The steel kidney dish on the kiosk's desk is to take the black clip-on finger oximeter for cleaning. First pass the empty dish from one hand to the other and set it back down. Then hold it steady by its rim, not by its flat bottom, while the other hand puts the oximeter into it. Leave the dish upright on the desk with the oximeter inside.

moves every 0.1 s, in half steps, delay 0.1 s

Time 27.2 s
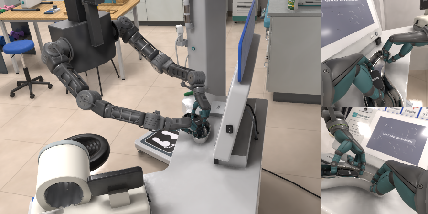C530 R523749619553582520585448486002t516537625i521555626m504552624r488551622e396709646 L530747641471594482446500584050t515498624i515409625m506457574r490460566e487711748

R494486498t499487500i500512500m500514501r500513500 L497446513497492503500e513500522
R487472494t500491500i500509500 L484452521493482505500
R480462493t500496500r500505500 L471464527489474509500
R471454491 L459472531488470511500
R461450487t500501500e449502464 L455474533487468512500
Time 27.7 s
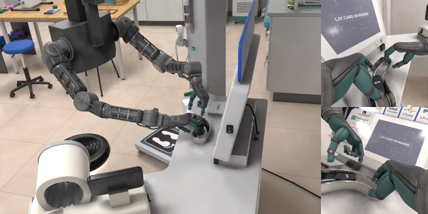C530 R521744617554582520584448486027t515525624i521568626m504567625r488565622e392710643 L528735645471592473436502576050t515498624i515409625m506457574r490460566e488714755

R452444482e442500460 L455476533485466511500
R445440481e440498463 L458478532485466511500
R445442481e443496465 L455478533487466512500
R449446482 L455476530487466512500
R461460487 L456478528488468511500
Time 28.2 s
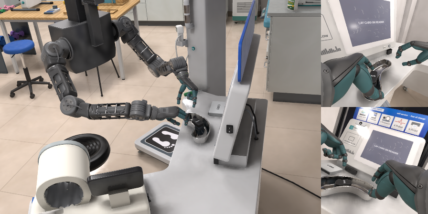C530 R508729613554582520584448486026t515526624i521568626m504567625r487568622e377710633 L516728653474584453415503552050t515498624i515409625m506457574r490460566e479726767

R475472492 L461480527489470509500
R488488495 L470486522491478508500
L480490514493486505500
L492494506
L497498500500498500500
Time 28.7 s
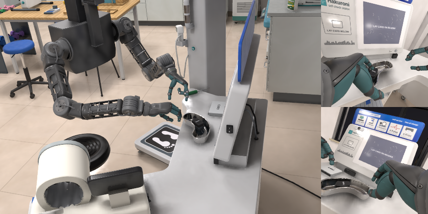C530 R502723611553582520585449486026t515526624i521568626m504567625r487568622e371709630 L507723658481577439405500531050t515498624i515409625m506457574r490460566e469734770

hold
hold
hold
hold
hold
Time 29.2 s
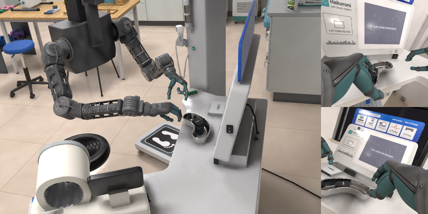C530 R502723611553582520585449486026t515526624i521568626m504567625r487568622e371709630 L507723659481577439405500530050t515498624i515409625m506457574r490460566e469734770

hold
hold
hold
hold
